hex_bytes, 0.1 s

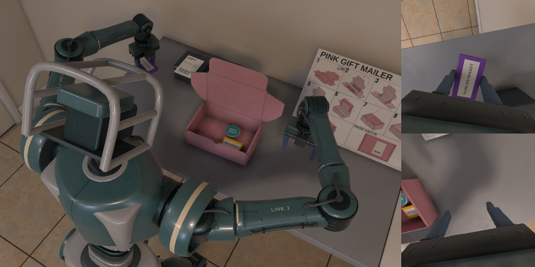R 311 972 669, 0 100 -1, 87 0 -49, 82. L -225 1023 1135, -7 99 11, 80 -1 59, 55. Base. Camera 1964, 0 80 60, 100 0 0

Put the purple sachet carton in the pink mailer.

8008008008008008004216EE7E67B27E98038D5880800800800
